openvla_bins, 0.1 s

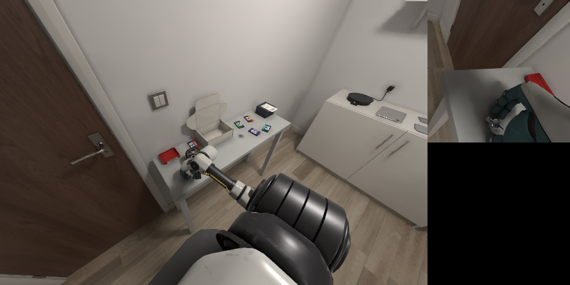R -133 188 790, -1 71 71, -98 -16 15, 29, tips 15 24 125, 24 67 126, 6 67 125, -10 42 58, -22 41 53. Base. Head -48 45. Camera 708, 1 -71 -71

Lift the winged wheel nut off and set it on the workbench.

128 128 128 128 128 128 89 128 128 128 128 126 129 128 128 128 128 127 128 129 126 130 128 128 128 128 128
